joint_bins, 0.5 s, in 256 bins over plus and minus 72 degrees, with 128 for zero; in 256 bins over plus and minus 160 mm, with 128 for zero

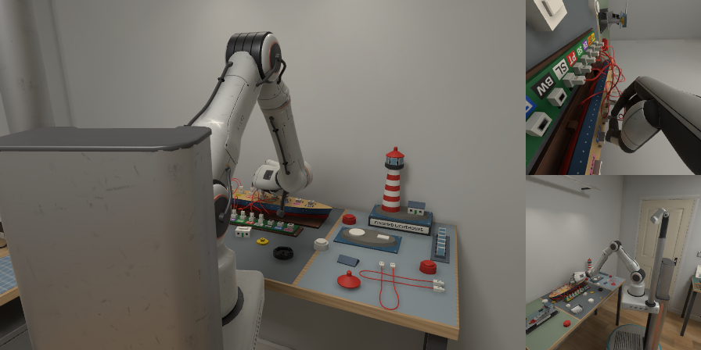R joints 19 40 108 106 58 135, 783 -86 80, 79 -20 -58, 37 91 20, 0, tips 22 53 155, 26 80 157, 9 64 88, -14 62 79, -32 59 72. Torso joints 554. Base. Camera -491 -192 534, 95 11 -29, 11 -99 -2

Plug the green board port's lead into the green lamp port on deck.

128 128 128 128 128 128 0 128 128 128 128 128 128 128 128 128 128 128 128 128 128 128 128 128 128 128
